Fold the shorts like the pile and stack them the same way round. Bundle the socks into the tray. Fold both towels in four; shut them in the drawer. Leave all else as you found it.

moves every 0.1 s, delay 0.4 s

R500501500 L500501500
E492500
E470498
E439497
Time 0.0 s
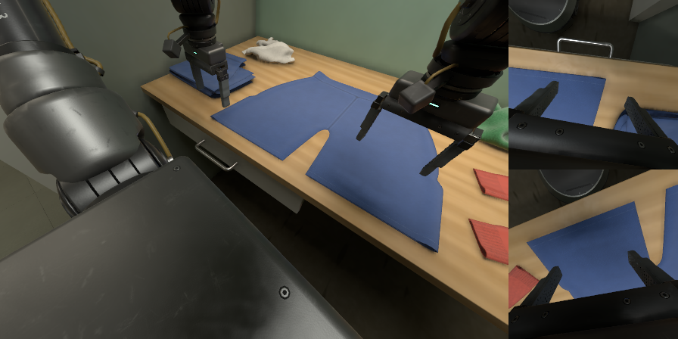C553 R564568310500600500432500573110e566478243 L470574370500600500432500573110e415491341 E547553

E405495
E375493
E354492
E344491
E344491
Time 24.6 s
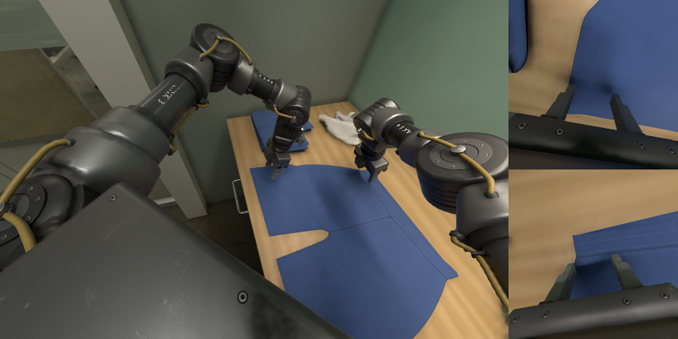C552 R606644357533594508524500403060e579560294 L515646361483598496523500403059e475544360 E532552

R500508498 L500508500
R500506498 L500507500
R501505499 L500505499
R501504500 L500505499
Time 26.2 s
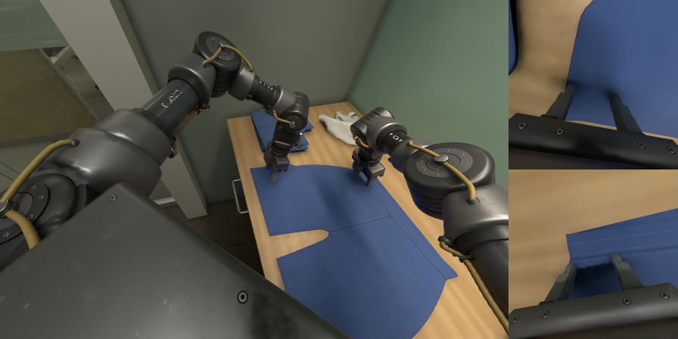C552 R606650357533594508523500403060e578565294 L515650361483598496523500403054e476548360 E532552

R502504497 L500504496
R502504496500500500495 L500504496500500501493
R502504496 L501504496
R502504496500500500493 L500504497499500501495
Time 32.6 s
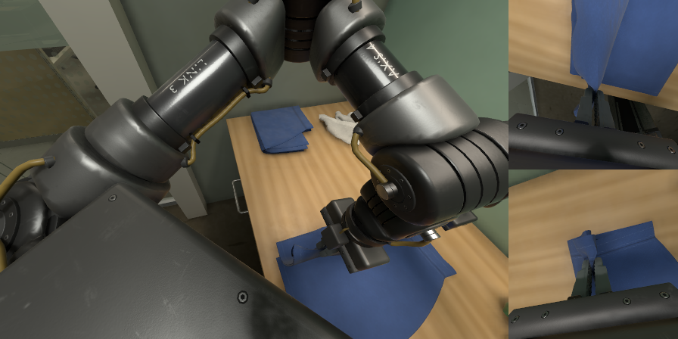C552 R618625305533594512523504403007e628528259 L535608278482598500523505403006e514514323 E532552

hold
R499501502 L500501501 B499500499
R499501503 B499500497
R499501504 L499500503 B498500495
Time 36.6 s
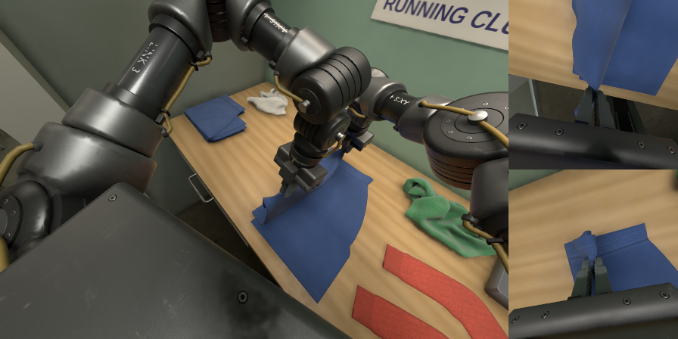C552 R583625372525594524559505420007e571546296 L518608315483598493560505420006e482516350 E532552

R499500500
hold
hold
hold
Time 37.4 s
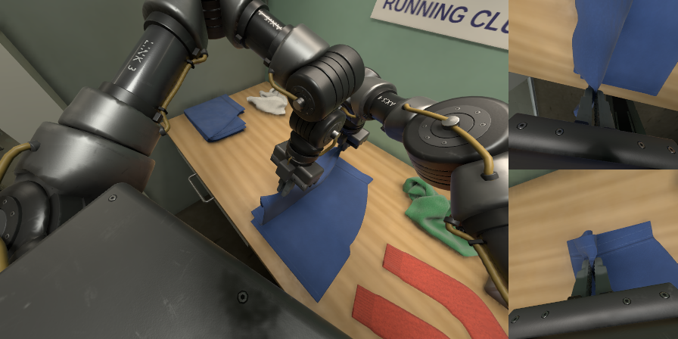C552 R581625374525594524561505421007e567547296 L517608315483598493561505421006e480515349 E532552

R506505490 L517510478
R507506490501499501500 L516512478
R507507490 L515513479500500501500
R507508490 L515513480
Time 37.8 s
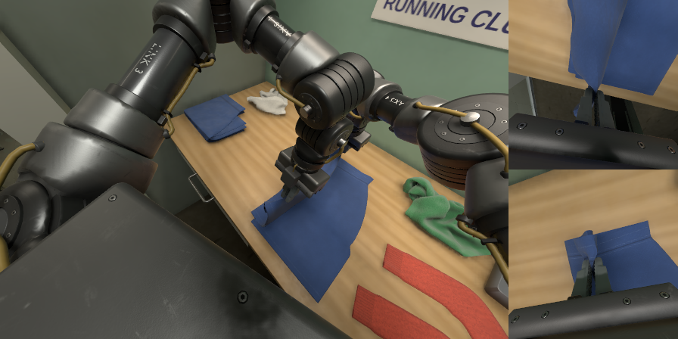C552 R583626371524594525561505421007e573545295 L522610310483598493561505421006e487516347 E532552

R508509489 L515515480
R509510488 L515517480501500500500
R509510489 L515519481
R508511490501500501500 L514520482
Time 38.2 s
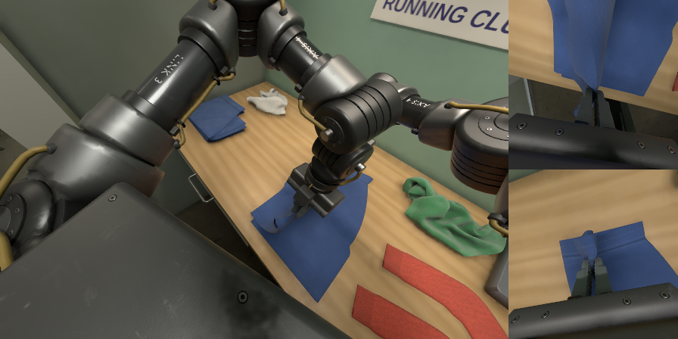C552 R585629367523594526562506421007e582544293 L528615301482598494561506421006e498520342 E532552

R507512491 L512520484
R507513491 L511522485
R506513492 L511523486
R505514493 L510525487501500500500e518517486
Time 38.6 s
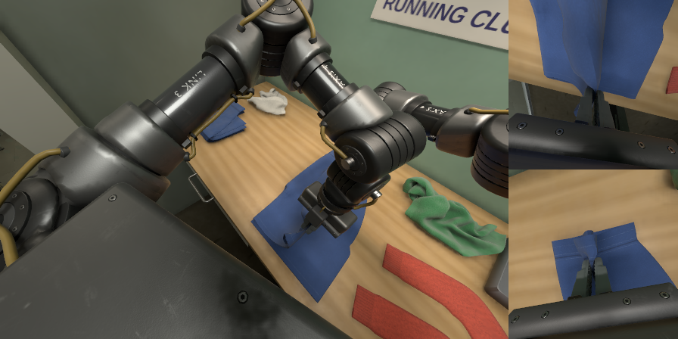C552 R589633363523594526561507421007e589545290 L534622294482598495561507421006e508527337 E532552

R505514494 L508526489e516517487
R504515495 L507526491e513517489
R503516496501500501500 L505528493500500500500e510521493
R502516497 L504528495
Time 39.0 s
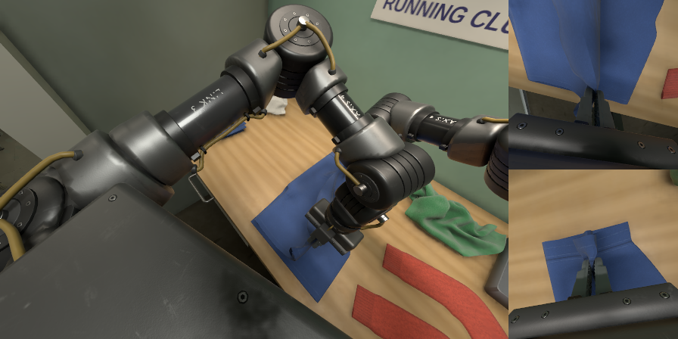C552 R591638359523594527561508421007e594548289 L538631288481598495561508421006e515534331 E532552

R502513498 L502524497
R500510499 L501518498
R500506499 L501510499
hold
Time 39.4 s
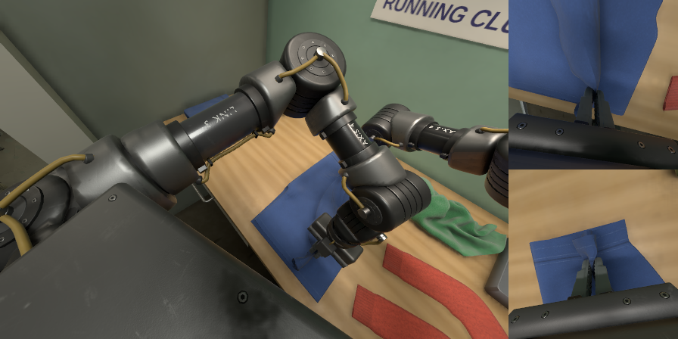C552 R593643358522594527561509421007e597551288 L541642285481598496561508421006e520542328 E532552

L499502500
hold
hold
R501501499499500499504 L501501499499500499505
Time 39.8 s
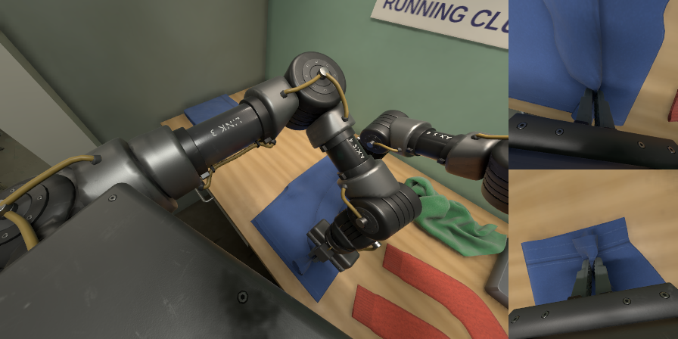C552 R593646357522594527561509421007e597553288 L541646284481598496561508421006e521546327 E532552

R502500497498500498524 L503500497498500498525
R504500495497500497500 L504500494497500497500
R506500493495500496535 L506500492496500497532
R507500491495500496500 L507500491495500497500
R507499490495500496509 L508500490494500496505
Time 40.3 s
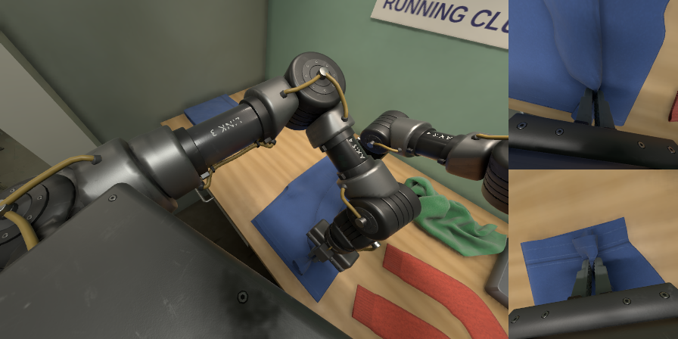C552 R593646357522594527561508421007e596553288 L541646284482598495561507421009e521546328 E532552

R508499489495500496500 L508500489495500496500
R508500489495500496500 L508500489495500496500
R508500489495500496500 L509500489495500496500
R509500489495500496500 L509500489495499496500
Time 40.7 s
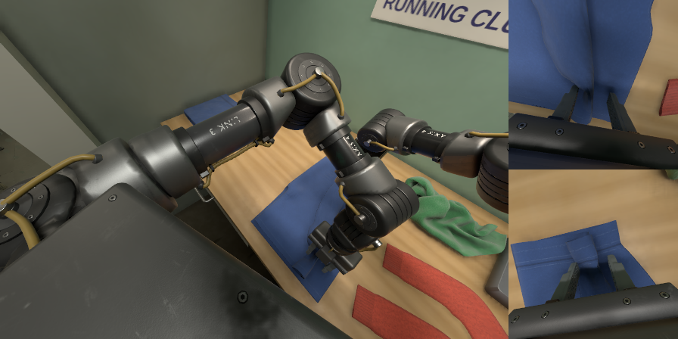C552 R596646354527594521562500421051e595552289 L544646281486598489561500421050e519547329 E532552

R509500489495500496500 L509500489496500496500
R509500489495501497500 L508500489496500497500
R508500489496501497500 L508500489496500497500
R509500489496500497500 L509500489496500497500
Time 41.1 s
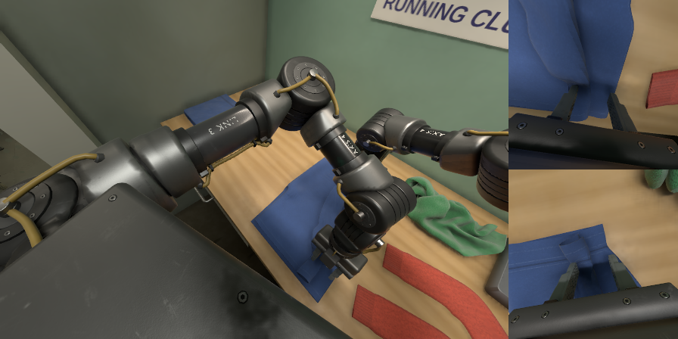C552 R599645350532594515562491422051e593551289 L547646276492598482561491421050e518549331 E532552

R509500488496500497500 L509500488496500496500
R509500488496500497500 L509500488495500496500
R508500488496500497500 L509500488496500497500
R508499489496500497500 L508500489496500497500
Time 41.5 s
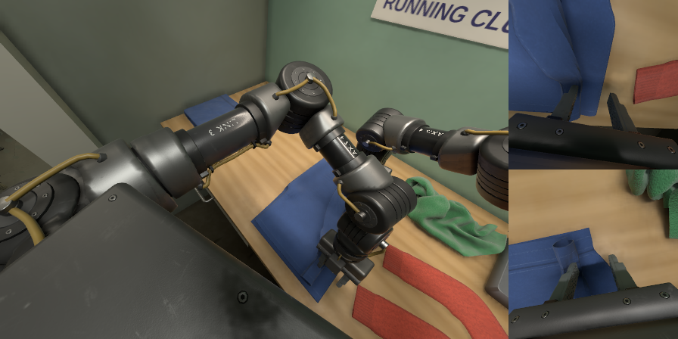C552 R602645345537593509560484422051e593551289 L551645272496597477561484422050e518551331 E532552

R508498490496500497500 L508499490496500497500
R507498491496500497500 L507498492496500497500
R506496492497500497500 L506495492497500498500
R506493493497500497500 L505493492497500498500
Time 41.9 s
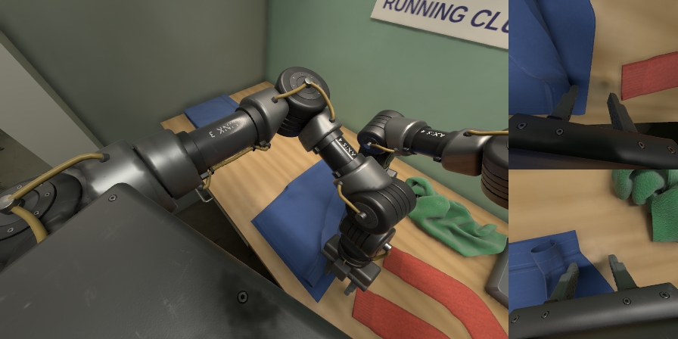C552 R606644341540591504560477423051e594550289 L554645267500596471560477423050e519554331 E532552

R505490493497500498500 L505490493497500498500
R504489493497500498500 L505489494497500498500e499493502
R503490495498500498500 L504490495498500498500
R502492497 L502492497
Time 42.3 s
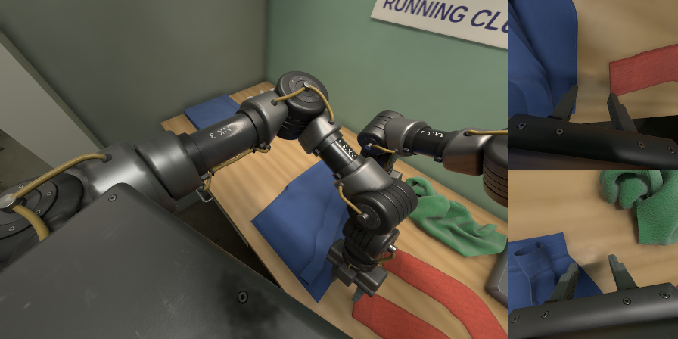C552 R609643337544590499559471425051e594549289 L557643263504594466559471424050e518554331 E532552

R501496499 L501496498499500499500
hold
R500501500499500500500
hold
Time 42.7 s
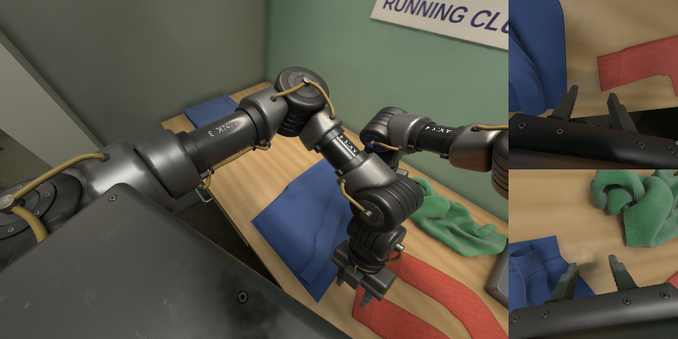C552 R611639335547588496558466426051e594546289 L559639261506593463558467425050e518552331 E532552

hold
hold
R498499501500497501500 L499499501501496501503
R496498502500493503505 L499498503502492502506
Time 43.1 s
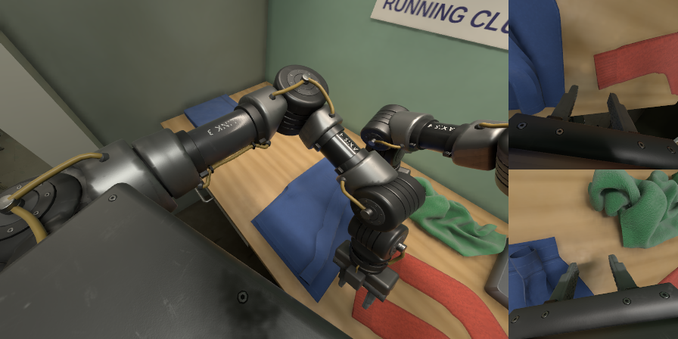C552 R611638335547588496558466426051e594546289 L559638261507593463558466426050e518552332 E532552

R493496502500489506500 L497496506503488504500
R492495502499487507509 L496495507504485505504
R491494503499485507500e513484491 L497494507504483505500
R490495503500485508504 L497494507504483505504
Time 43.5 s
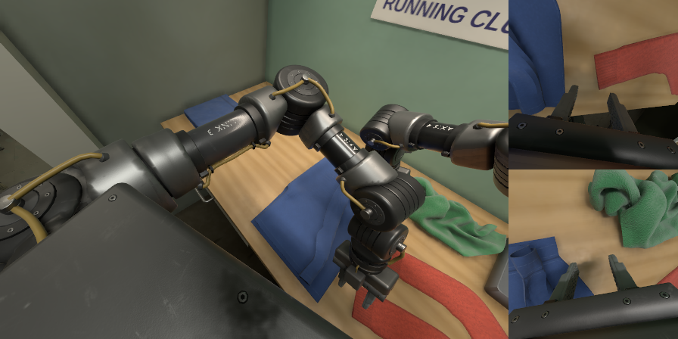C552 R610637335546589497560466428051e595545288 L559638261507593464560467428051e518552332 E532552

R491495503500485508500 L496495508504482505500
R491496503500485508504 L496496508505482505504
R491497503499484508500 L496497508505482506500
R491497503499485508504 L495497508504483506504
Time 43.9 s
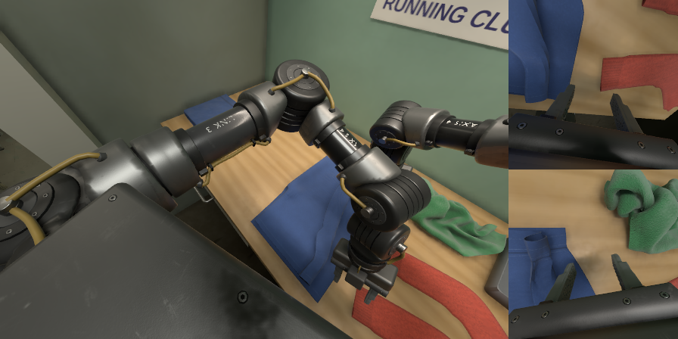C552 R607635336537593504576472441064e601539285 L558635264508595470576474441064e518549332 E532552

R491498503499485507500 L495498508504483506500
R491498504500485507504 L495498509504483505503
R490499504500485508500 L496499509504483505500
R491499504500485508503 L496499509505483505504
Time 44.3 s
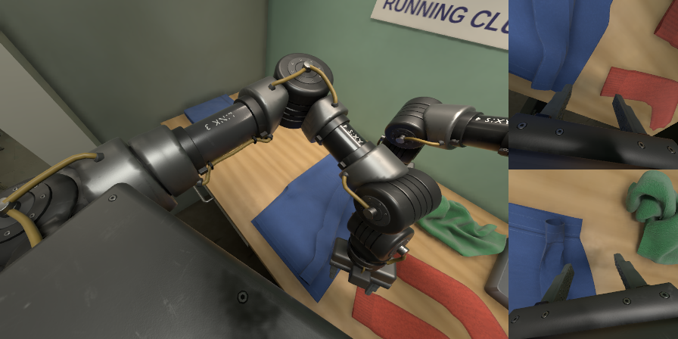C552 R603633337525596510589481459072e606537281 L556633268508597478591484461072e518546331 E532552

R491500503499485508500 L495500509505482506500
R491500504499484507505 L495500509504482506504e503493495
R491501504499484505500 L495500509503482504500
R491501504498484503504 L495500509503482503504
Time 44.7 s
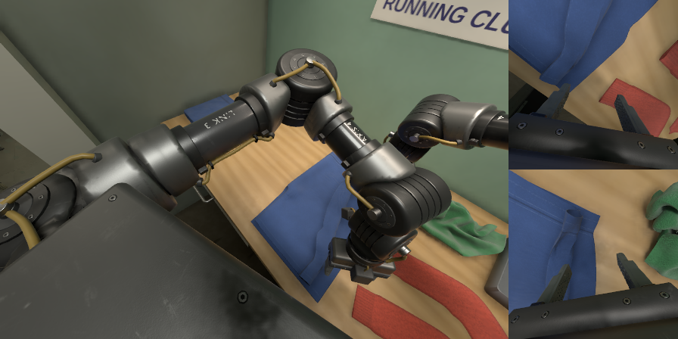C552 R599632339513598514597490479079e610536278 L554632271505599485598492483079e519544329 E532552

R490502504498484501500 L494502510502482502500
R490502505498483500504 L495503511502482501505
R491503504497483499500 L495503510501482501500
R491503504497482498504 L494503510502481501504e496496504
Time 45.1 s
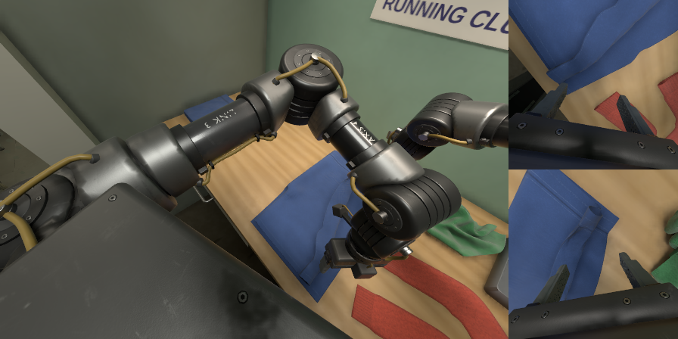C552 R596632340501599514600499501088e610536278 L552632275501600491600499508087e520543329 E532552

R491504505498483498500 L494504511502481501500e496496504
R491504504498483499504e488505508 L494504511502482501504e496499505
R491505505498483499500 L495505511501482501500e495504506
R490506505497483499504 L494506511501482501504e495503506
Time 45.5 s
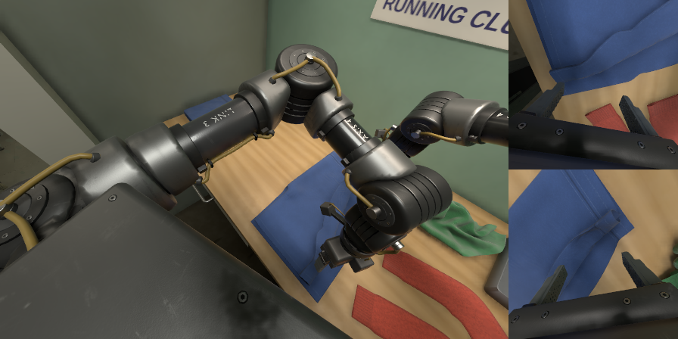C552 R592633342499600509597499525096e605536281 L550633279501600494594501534096e518543331 E532552

R491507505497483499500e484507509 L494507512501481501500e496497504
R490507505497483499504e485510509 L494507512502481501504e497492502
R490508504498483499500e485510508 L494507512502482501500e497496503
R491506505498483498500e484508509 L494507512502482501500e495501505
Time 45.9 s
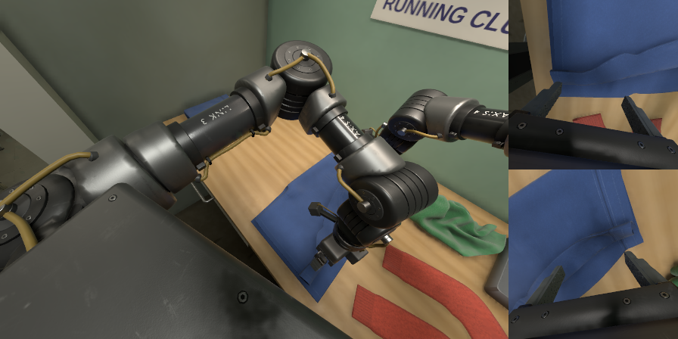C552 R588634344499600506588498548104e599537285 L548634284501600496582501557104e516543333 E532552

R493507504498486499500e486508507 L495507510501485500500
R494505503498490499500e490507505 L496505507501489500500
R497503502499494499500 L498503504
R500501501500498500500 L499502501500498501500
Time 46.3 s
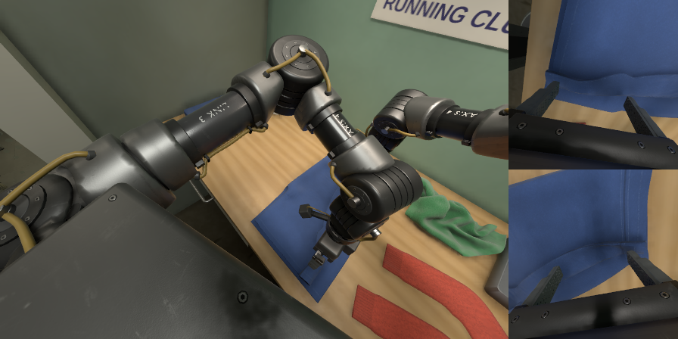C552 R585637346499600502574499568108e593541289 L546637288500600499564500577108e514542335 E532552

hold
R500501499 L500501500500500500500
hold
hold
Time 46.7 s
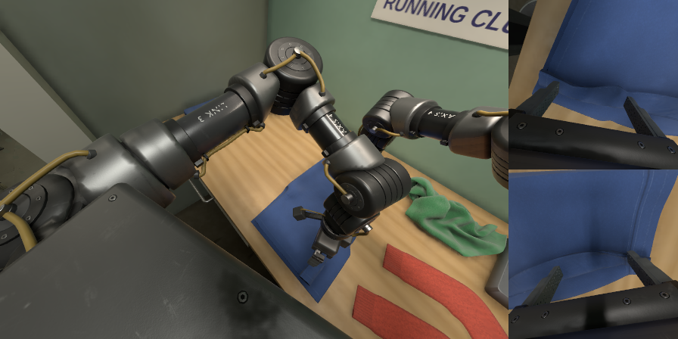C552 R583638347500600500564500577108e590543290 L544638291500600500553500585108e513543336 E532552

R499503502500502500500 L498503501
R498505503500504500500 L496505503
R497509504500506500500 L495509505
R496511504500507500500 L494511506
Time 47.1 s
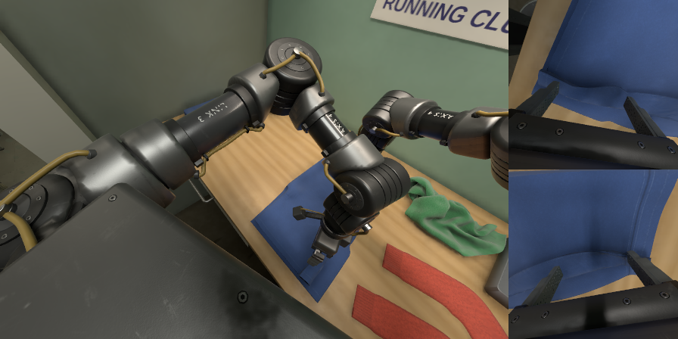C552 R583638347500600500564500577108e590543290 L544638291500600500553500585108e513543336 E532552

R496513504500508500500e494517503 L494513505
R497513503500508500500e495518503 L496513504
R498514502500506500500e495516503 L498513502
R499514501e496512503 L499513501
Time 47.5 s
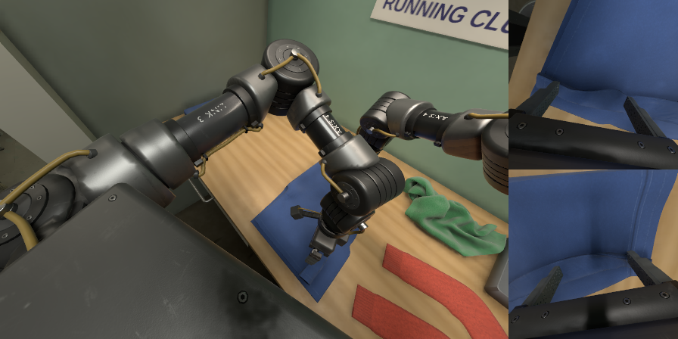C552 R582640348500600500569500572108e588546291 L543640293500600500553500585108e512545338 E532552

R500512501 L499512501
R500509501 L500509501
L500505500
hold
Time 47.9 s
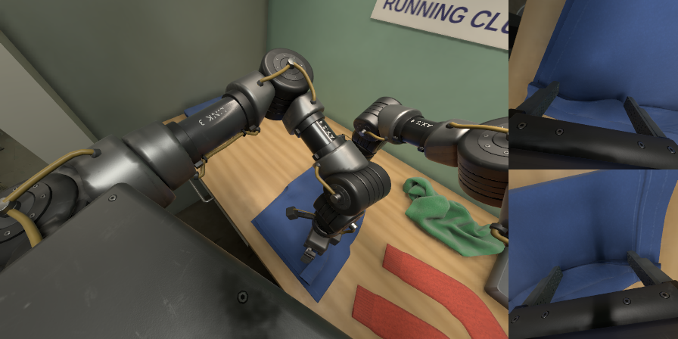C552 R581646350500600500575500566108e586553292 L541646294500600500553500585108e511549339 E532552

hold
hold
R501501498 L501501499
R503501496 L503501497
